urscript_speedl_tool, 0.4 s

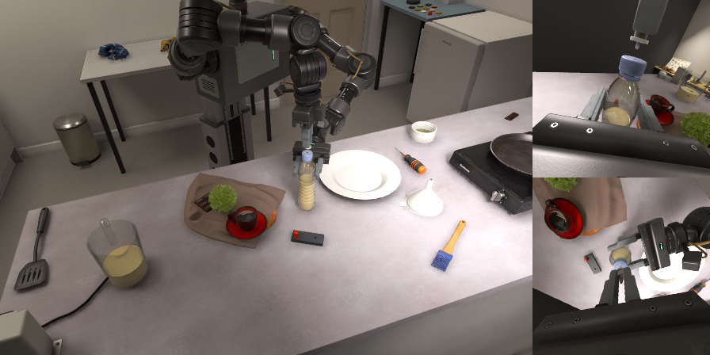R 79 556 855, 0 100 0, 39 0 92, 11. L 77 659 844, -25 9 -96, -97 -1 25, 52. Base. Camera 796, -4 62 78, 100 6 0

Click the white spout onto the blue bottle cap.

speedl(in_tool([0.001, 0.000, 0.027, 0.00, 0.00, 0.00]), a=5) # right
rq_move(255) # right
speedl(in_tool([0.000, 0.000, 0.000, 0.00, 0.00, 0.00]), a=5) # left
rq_move(138) # left
set_base([0.000, 0.000, 0.000])
